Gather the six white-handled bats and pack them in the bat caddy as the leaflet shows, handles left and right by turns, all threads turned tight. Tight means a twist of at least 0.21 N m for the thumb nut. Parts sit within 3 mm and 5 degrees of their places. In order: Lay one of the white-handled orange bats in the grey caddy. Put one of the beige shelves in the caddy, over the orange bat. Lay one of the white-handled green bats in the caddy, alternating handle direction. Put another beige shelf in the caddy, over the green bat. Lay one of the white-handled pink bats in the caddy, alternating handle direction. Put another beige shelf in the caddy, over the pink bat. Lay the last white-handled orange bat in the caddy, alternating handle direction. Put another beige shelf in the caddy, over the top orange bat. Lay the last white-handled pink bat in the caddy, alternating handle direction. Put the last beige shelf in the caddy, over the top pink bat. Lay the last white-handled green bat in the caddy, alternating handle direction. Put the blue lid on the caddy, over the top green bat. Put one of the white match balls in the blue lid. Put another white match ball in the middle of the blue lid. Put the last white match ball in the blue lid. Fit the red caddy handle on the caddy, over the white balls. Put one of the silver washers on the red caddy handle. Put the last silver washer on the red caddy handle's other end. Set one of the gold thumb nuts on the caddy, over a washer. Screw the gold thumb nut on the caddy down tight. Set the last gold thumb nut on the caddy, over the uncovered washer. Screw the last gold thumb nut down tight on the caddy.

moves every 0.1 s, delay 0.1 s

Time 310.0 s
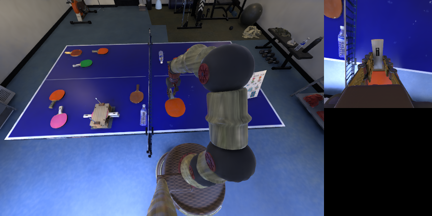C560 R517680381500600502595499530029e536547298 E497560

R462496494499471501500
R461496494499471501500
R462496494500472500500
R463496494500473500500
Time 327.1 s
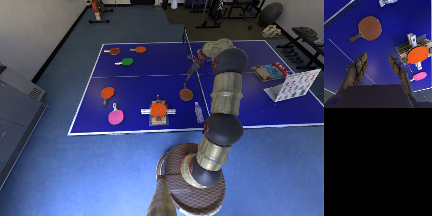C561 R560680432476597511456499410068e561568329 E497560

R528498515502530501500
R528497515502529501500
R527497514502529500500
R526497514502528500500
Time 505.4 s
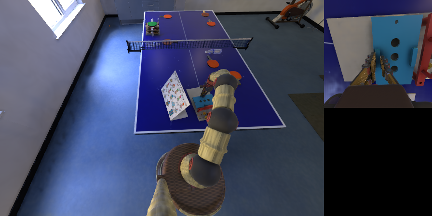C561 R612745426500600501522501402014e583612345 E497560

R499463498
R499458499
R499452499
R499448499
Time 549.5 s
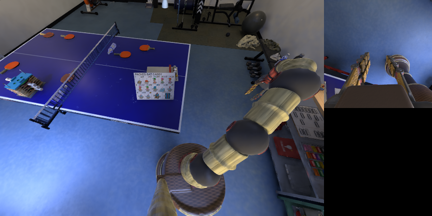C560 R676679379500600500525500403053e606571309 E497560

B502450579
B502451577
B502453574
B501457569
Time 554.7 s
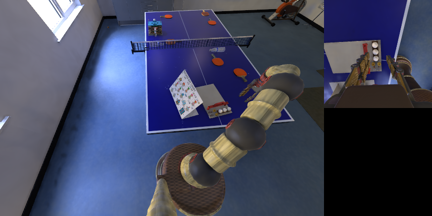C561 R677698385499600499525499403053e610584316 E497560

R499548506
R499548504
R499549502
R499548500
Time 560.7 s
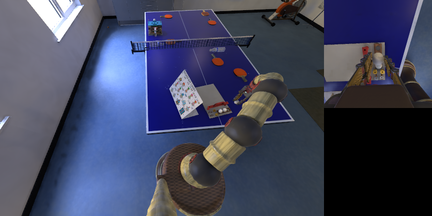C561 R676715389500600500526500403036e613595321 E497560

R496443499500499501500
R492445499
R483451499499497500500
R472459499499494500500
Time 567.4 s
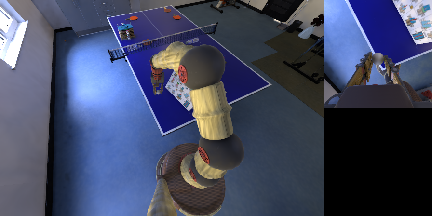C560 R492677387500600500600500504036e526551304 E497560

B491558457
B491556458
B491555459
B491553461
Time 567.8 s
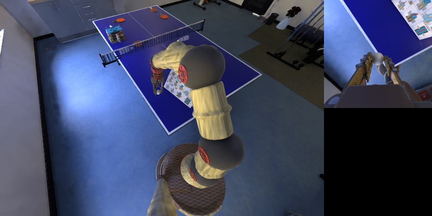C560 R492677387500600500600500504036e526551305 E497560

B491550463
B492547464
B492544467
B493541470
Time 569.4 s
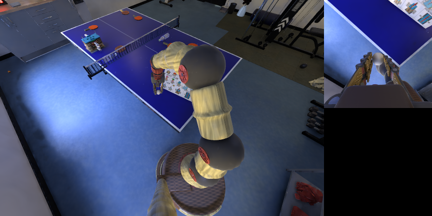C560 R492677387499600500600501504036e525551304 E497560

B506521495
B508526494
B509531493
B510535492
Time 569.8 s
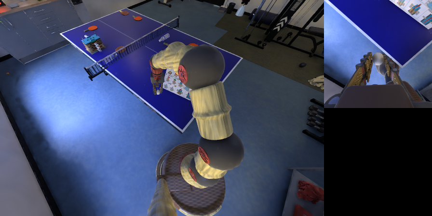C560 R491677387500600500600500505036e525551305 E497560

B512539491
B513543490
B514547489
B515551488
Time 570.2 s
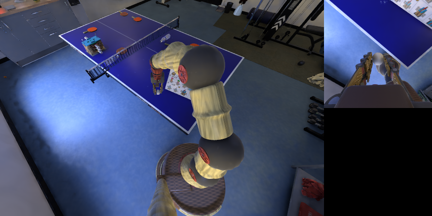C560 R492677387500600500600500504036e525551304 E497560

B516554488
B517557487
B518560486
B519563485
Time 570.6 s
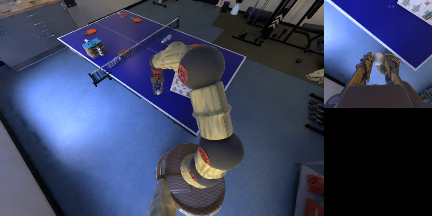C560 R492677387500600500600500504036e525551304 E497560

B519565485
B520567485
B521568484
B521570484
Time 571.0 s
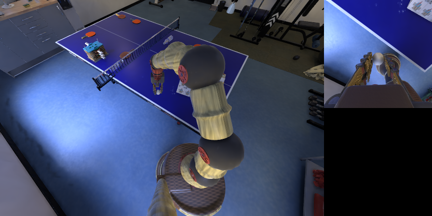C560 R492677387500600500600500504036e525551304 E497560

B521571483
B522572483
B522572483
B521572483
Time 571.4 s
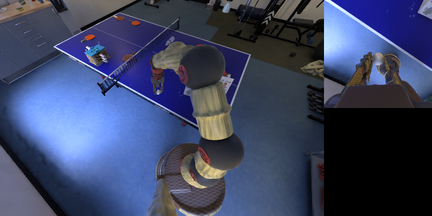C560 R492677387500600500600500504036e526551304 E497560

B521572484
B522571484
B522570483
B521569484
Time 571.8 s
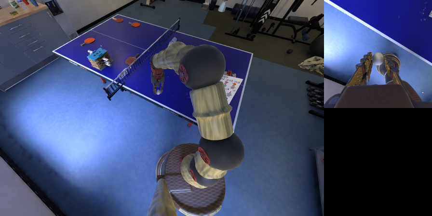C560 R492677387500600500600500504036e526551304 E497560

B520568484
B519566485
B519564485
B518561486
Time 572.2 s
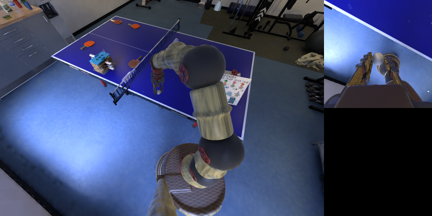C561 R492677387500600500600500504036e526550304 E497560

B517558487
B517555487
B516552488
B514548489
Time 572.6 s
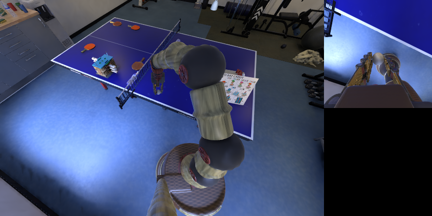C560 R493677387500600500600500504036e526550304 E497560

B513544489
B512540490
B511536492
B509532493
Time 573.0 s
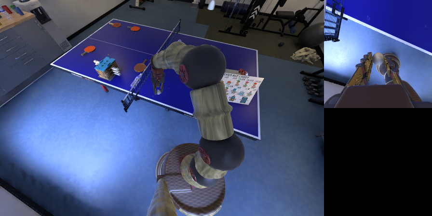C560 R493677387500600500600500504036e527550304 E497560

B508528493
B507523494
B505518496
B504513497
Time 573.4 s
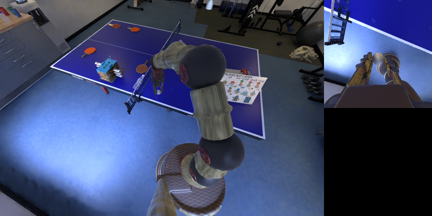C560 R493677387500600500600500504036e527550304 E497560

B503509498
hold
hold
hold
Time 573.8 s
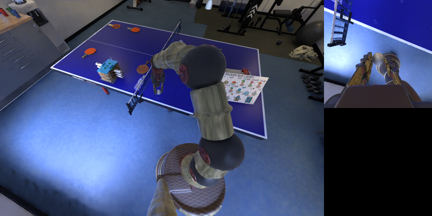C561 R493677387500600500600500504036e527550304 E497560

hold
hold
hold
B501502499
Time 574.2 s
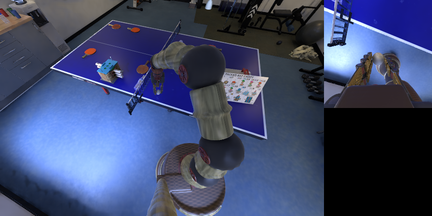C560 R492677387500600500600500504036e526551304 E497560

B502506498
B503511498
B505516497
B507520495
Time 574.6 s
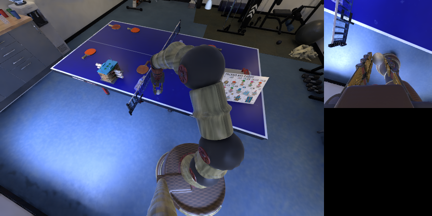C560 R491677387499600500600501504036e525551304 E497560

B508525493
B509530492
B511534492
B512538491
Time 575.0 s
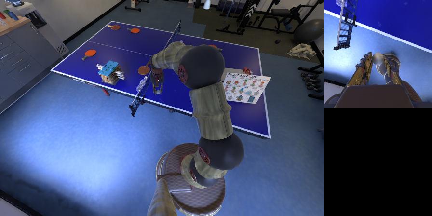C560 R491677387500600500600500504036e525551304 E497560

B514542490
B515545489
B516549488
B517553486
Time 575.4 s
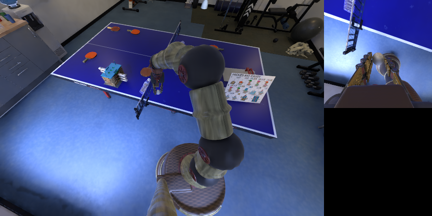C560 R492677387500600500600500504036e525551304 E497560

B518556486
B519559486
B521561485
B521564484
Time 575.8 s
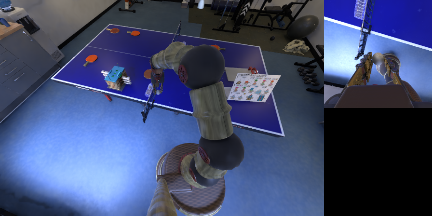C560 R492677387500600500600500504036e525551304 E497560

B522566483
B523567483
B523569483
B523570483
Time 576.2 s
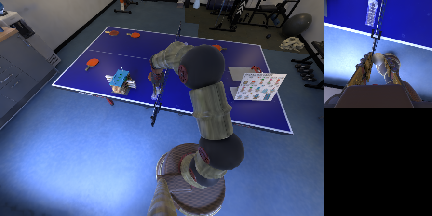C560 R492677387500600500600500504036e526551304 E497560

B523571482
B524572482
B524572482
B524571482
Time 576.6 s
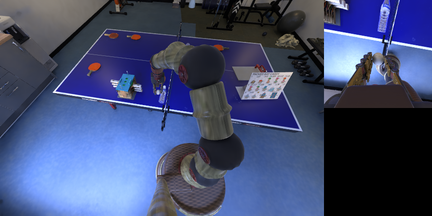C560 R492677387500600500600500504036e526551304 E497560

B523571482
B523571483
B523569483
B523568483
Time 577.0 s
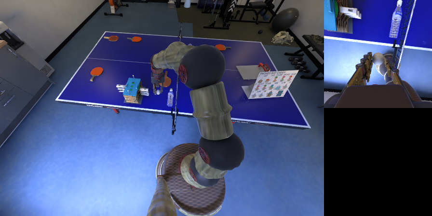C560 R492677387500600500600500504036e526551304 E497560

B522566483
B521564484
B520562485
B520560485
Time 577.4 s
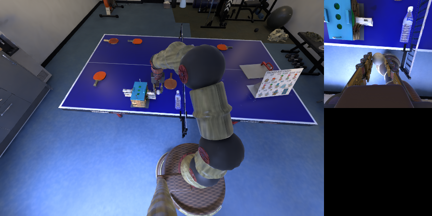C560 R493677387500600500600500504036e526550304 E497560

B519557486
B517553487
B516550487
B515547488
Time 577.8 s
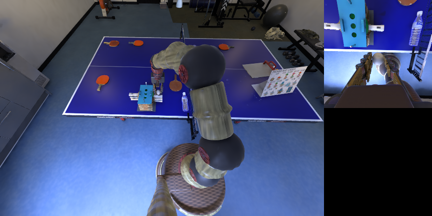C561 R493677387500600500600500504036e527550304 E497560

B514543489
B513539491
B511535492
B510530492
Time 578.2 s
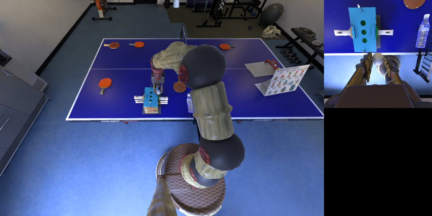C560 R493677387500600500600500504036e527550304 E497560

B509526493
B507521495
B505517496
B504512497
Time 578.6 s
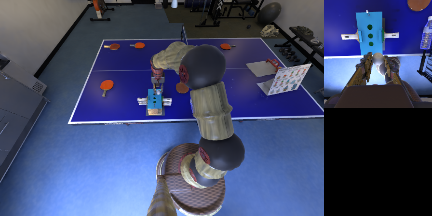C561 R493677387500600500600500504036e527550304 E497560

B502507498
B501503499
B505503500
B513505500
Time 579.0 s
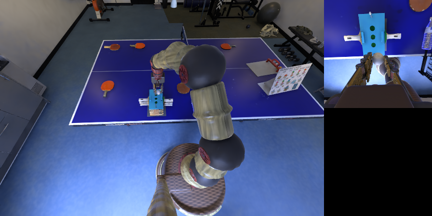C560 R493677387500600500600500504036e527550304 E497560

B521508500
B527510499
B531512499
B533513500
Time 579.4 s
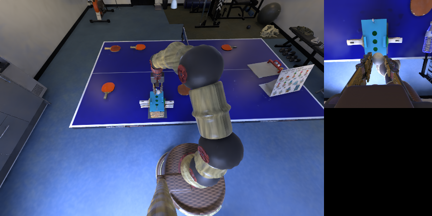C560 R492677388500600500600500505036e525551306 E497560

B531512500
B527511499
B522509499
B515505500
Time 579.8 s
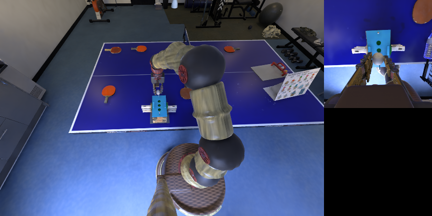C561 R492677386500600500600500504036e526550303 E497560

hold
hold
hold
hold
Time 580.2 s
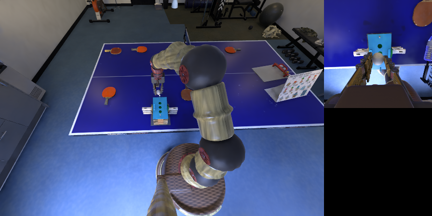C561 R493677386500600500600500504036e526550302 E497560

hold
hold
hold
hold
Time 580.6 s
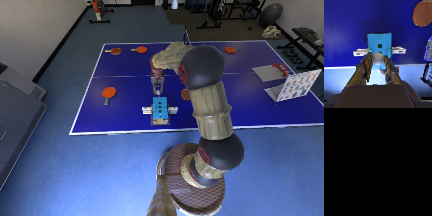C560 R492677387500600500600500504036e526551304 E497560

R502499498
R502503499
R503510500
R505520502
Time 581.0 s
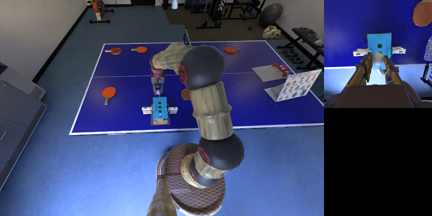C560 R492678387500600500600500504036e526551305 E497560

R507529502
R507537501
R506539500501500499500
R504539499
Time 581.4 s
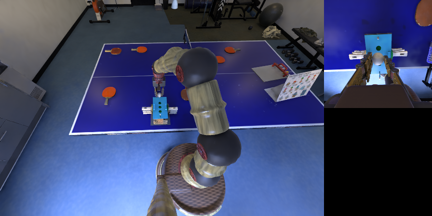C560 R494690388500600500600500504036e525556310 E497560

R502537499
R502531499
R502524498
R501516499
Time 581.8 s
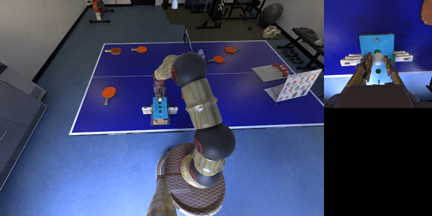C561 R495707388501600500600499504036e522564317 E497560

R501510499
hold
hold
R501498498
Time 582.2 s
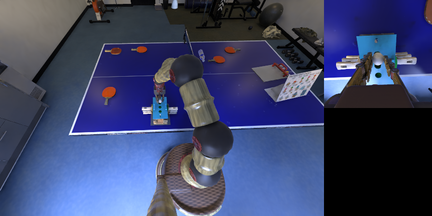C561 R495713388501600500600499504036e521567319 E497560

hold
R501499499
R500501500
R500504499499500501500
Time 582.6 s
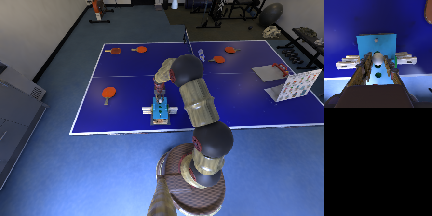C561 R495713388501600501600499504036e521567319 E497560

R500507499
R500508499
R500507499
R501505499
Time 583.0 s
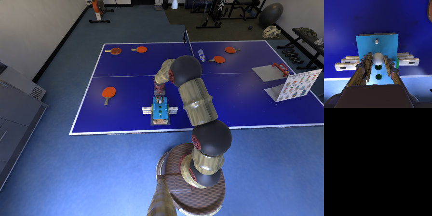C561 R495716388500600499600500504036e521569321 E497560

R501504499
R501503499
hold
hold
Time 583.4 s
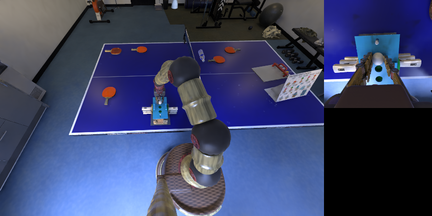C561 R495719388500600500600500504036e520571322 E497560

hold
R501498499500500500518
hold
hold
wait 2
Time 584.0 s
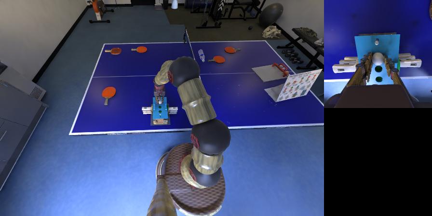C561 R495719388500600499600500504036e520571322 E497560

hold
hold
hold
R501495499
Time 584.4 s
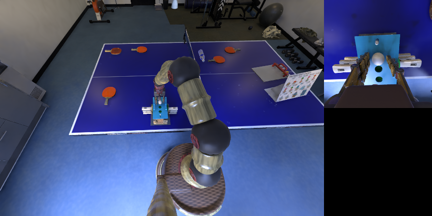C561 R495719388500600499600500504054e520571322 E497560

R501489499
R501481499
R501475498
R501467498
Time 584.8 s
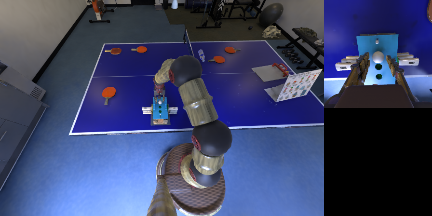C561 R495714388500600500600500504054e521568320 E497560

R501459499
R503452500
R506449499500501500500
R514453498500503500500
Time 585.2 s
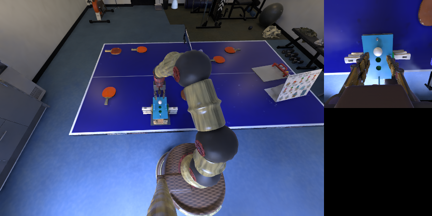C561 R495696388500600500600500504054e524560313 E497560

R525462498499505500500
R537476498499508500500
R547488498500510500500
R553495497500511500500
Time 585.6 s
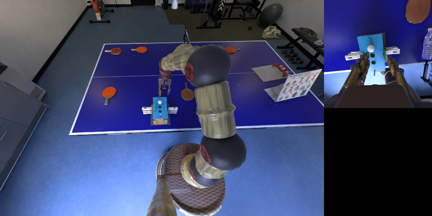C560 R507683388499600500600501495054e530552306 E497560

R555497496500511499500
R555497496500511499500
R554497495499512499500
R554497496500512499500
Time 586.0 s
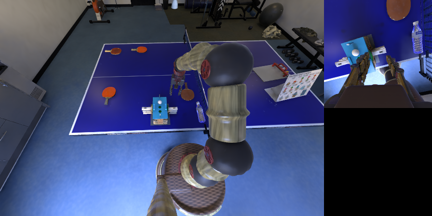C560 R530682387499600500598501478054e540549303 E497560

R555498496500511499500
R555498496500511499500
R555498496500512499500
R555497496500512499500
